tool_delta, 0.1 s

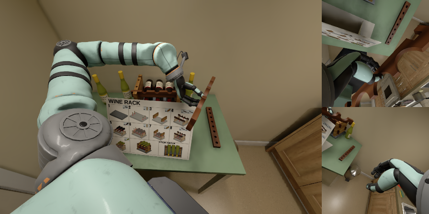R 418 177 3, 0 100 0, 33 0 94, 26, tips 12 20 105, 20 59 105, 6 59 105. L 138 294 310, 84 15 -51, 20 -98 4, 10, tips 14 -28 104, 20 -50 105, 5 -50 105. Base. Head 42 46. Camera 639, -1 73 68, 100 2 0

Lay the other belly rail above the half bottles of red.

R500500500500500500501t500499500m500501500 L494498549495496506490t501482493i498508497m499511495 B500500500 E500500
